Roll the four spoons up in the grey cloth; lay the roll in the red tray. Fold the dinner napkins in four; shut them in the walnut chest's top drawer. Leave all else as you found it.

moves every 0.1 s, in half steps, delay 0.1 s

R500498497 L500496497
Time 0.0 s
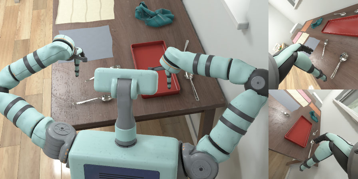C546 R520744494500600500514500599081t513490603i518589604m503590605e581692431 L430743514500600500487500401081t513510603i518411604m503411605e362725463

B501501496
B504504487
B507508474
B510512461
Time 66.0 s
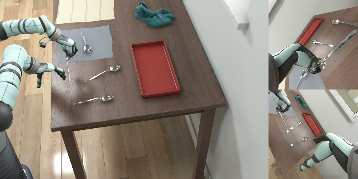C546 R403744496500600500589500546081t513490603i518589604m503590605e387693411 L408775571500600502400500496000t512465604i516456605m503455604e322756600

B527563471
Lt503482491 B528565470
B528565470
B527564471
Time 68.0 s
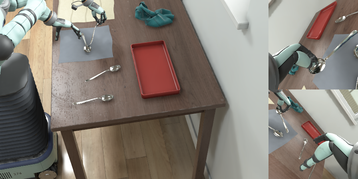C546 R411744562500600500598500518081t513490603i518589604m503590605e370692485 L438775633501600502403500526000t512465603i517456605m503455604e364756685

hold
L491500502498496501500
L483502501500492503500
L470504501499488506500
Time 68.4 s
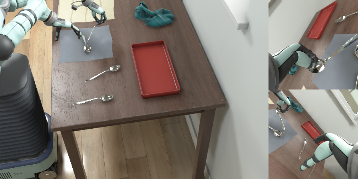C546 R411744562500600500598500518081t513490603i518589604m503590605e370692485 L438776633500600501403500525000t512465603i518457605m503454605e364756686

L460508504498482510500
L451512506497478512500
L445514505497474512500
L443516505497472512500
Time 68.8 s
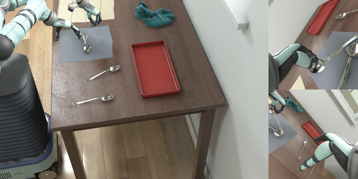C546 R411744562500600500598500518081t513490603i518589604m503590605e370692485 L429778634494600500401494512000t512465603i518458605m503454605e361755689

L443516505498472514500
L445516505498476514500
L453516505497478512500
L464518503498482510500t504482492m500506497
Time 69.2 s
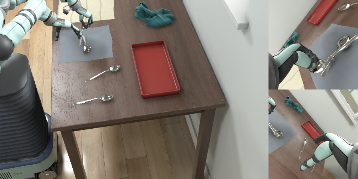C546 R411744562500600500598500518081t513490603i518589604m503590605e370692485 L417782635485599496402485492000t512465603i518458605m503454605e356751693

L474520503498488507500
L486522501
L493524498
L497524497
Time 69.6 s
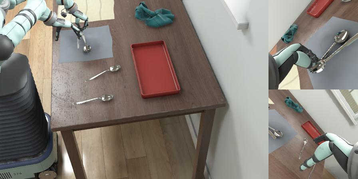C546 R411744562500600500598500518081t513490603i518589604m503590605e370693485 L411788636480598493404479483000t512465603i518457605m503454605e354751695

L499522498
L498520501
L497516500
L499510498
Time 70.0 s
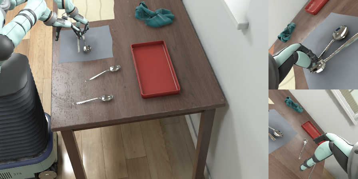C546 R411744562500600500598500518081t513490603i518589604m503590605e370693485 L411793635480598493404479483000t512465603i518457605m503454605e353754695

L499504498
L499500498
hold
hold
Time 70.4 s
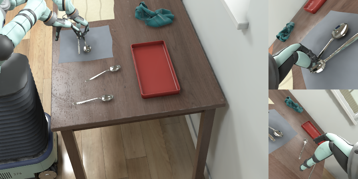C546 R411744562500600500598500518081t513490603i518589604m503590605e370692485 L411795635480598493404479483000t512465603i518457605m503454605e353756695

L501496502500492500500t504487495i498512495m501505498
L504496502500486500500t501495498i499504498m500502499
L502496499500490500500t500501500i500499500m500499500e508508494
Lm500498500
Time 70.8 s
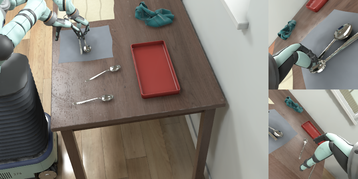C546 R411744562500600500598500518081t513490603i518589604m503590605e370692485 L412795636481598491405479477000t512466604i519457605m503455605e353755694

Lt500501500i500498500m500497500
Lt500502500i500498500m500497500
Lt500506500i500493500m500494500
Lt500512500i500487499m500489500
